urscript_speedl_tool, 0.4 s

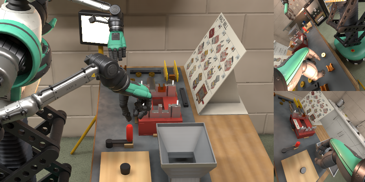R -8 655 1030, 0 100 0, 80 0 60, 18, tips 15 31 124, 23 63 125, 6 64 125, -10 40 66, -21 39 60. L -99 777 1634, 1 100 -1, -4 1 100, 23, tips 15 -20 124, 15 -74 126, 6 -43 74, -10 -40 66, -21 -39 59. Base. Camera 858, 0 49 87, 100 0 0

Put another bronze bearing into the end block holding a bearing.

speedl(in_tool([0.000, 0.000, 0.000, 0.00, 0.00, 0.00]), a=5) # right
rq_move(206) # right
set_thumb([0.000, 0.000, 0.000]) # right
set_index([0.000, 0.000, 0.000]) # right
set_middle([0.000, 0.000, 0.000]) # right
set_ring([0.000, 0.000, 0.000]) # right
set_little([0.000, 0.000, 0.000]) # right
speedl(in_tool([0.013, 0.017, 0.034, 0.01, 0.01, 0.00]), a=5) # left
rq_move(194) # left
set_thumb([0.000, 0.000, 0.000]) # left
set_index([0.000, 0.000, 0.000]) # left
set_middle([0.000, 0.000, 0.000]) # left
set_ring([0.000, 0.000, 0.000]) # left
set_little([0.000, 0.000, 0.000]) # left
set_base([0.000, 0.000, 0.000])
